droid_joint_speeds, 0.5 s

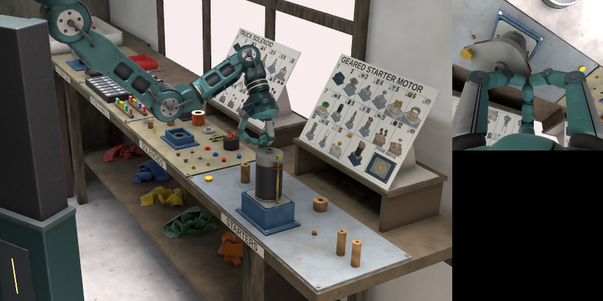R joints 34 38 79 -42 -108 -110, 451 -329 213, 1 0 -100, 51 86 1, 6, tips 0 -12 136, 10 6 136, -9 5 134. Torso joints 827. Base. Camera -1070 -1146 951, 78 48 -40, 52 -85 0

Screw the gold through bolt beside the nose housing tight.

[0.19, -0.31, 0.65, 1.04, 0.72, -1.92, 0.95, 0.000, 0.000, 0.000, 0.000, 0.000, 0.000, 0.000, -0.001, -0.001, 0.001, 0.000, 0.000, 0.000]
